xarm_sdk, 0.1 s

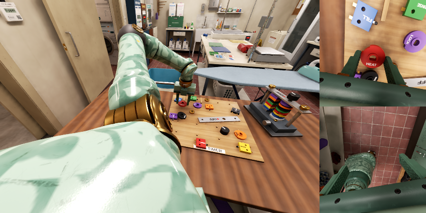R 445 -281 175, 0 0 -100, 0 -100 0, 110. L 299 638 54, 2 3 -100, 92 -38 0, 51. Base. Head 83 38. Camera 97 86 476, 9 78 -62, 99 -12 0
right.set_servo_cartesian([444.6, -280.7, 174.7, 180.0, 0.0, 0.0])
right.set_gripper_position(850)
left.set_servo_cartesian([299.1, 638.1, 54.4, 179.8, -2.0, 67.7])
left.set_gripper_position(393)
base.move(0.0, 0.0, 0.0)
head.move(83.2, 38.4)

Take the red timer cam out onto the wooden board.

right.set_servo_cartesian([444.4, -280.9, 174.7, 180.0, 0.0, 0.0])
left.set_servo_cartesian([300.4, 638.1, 52.9, 179.7, -2.1, 67.6])
left.set_gripper_position(365)
base.move(-0.1, 0.0, 0.0)
head.move(83.1, 38.4)
